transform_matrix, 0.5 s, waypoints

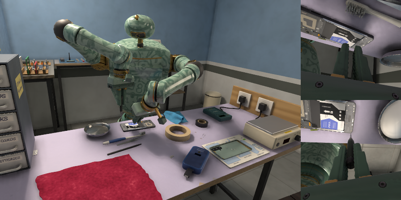R 495 -90 120, 1 -1 -100, 61 -79 1, 11. L 558 -18 60, -51 -33 -79, 54 -84 1, 9. Base. Camera 1282 -34 419, -94 9 -34, 8 100 5
right matrix: 0.794 0.608 0.007 0.495 0.608 -0.794 -0.009 -0.090 0.001 0.011 -1.000 0.120; gripper: 0.011
left matrix: 0.671 0.539 -0.510 0.558 0.423 -0.842 -0.334 -0.018 -0.610 0.009 -0.793 0.060; gripper: 0.009
base: 0.000 0.000 0.000

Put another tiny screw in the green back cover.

right matrix: 0.794 0.608 0.007 0.495 0.608 -0.794 -0.008 -0.090 0.001 0.011 -1.000 0.120; gripper: 0.000
left matrix: 0.628 0.536 -0.564 0.513 0.387 -0.844 -0.371 -0.081 -0.675 0.015 -0.737 0.037; gripper: 0.010
